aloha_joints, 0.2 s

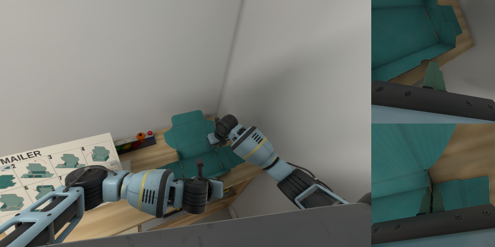R joints 53 26 -40 89 38 -92 22, 539 -214 50, 21 5 -98, 23 -97 0, 2. L joints 70 6 -98 108 17 -68 92, 340 -155 74, 44 -52 -73, -42 -84 35, 0. Torso joints 488. Base. Head -6 43. Camera 134 -8 617, 73 -8 -68, -11 -99 0
[1.224, 0.103, -1.702, 1.890, 0.304, -1.179, 1.606, 0.00, 0.917, 0.462, -0.693, 1.547, 0.669, -1.608, 0.376, 0.02, 0.488, 0.000, 0.000, 0.000, -0.109, 0.751]

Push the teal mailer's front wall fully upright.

[1.192, 0.040, -1.723, 1.772, 0.272, -1.116, 1.611, 0.00, 0.813, 0.525, -0.670, 1.695, 0.596, -1.476, 0.421, 0.00, 0.488, 0.000, 0.000, 0.000, -0.109, 0.751]
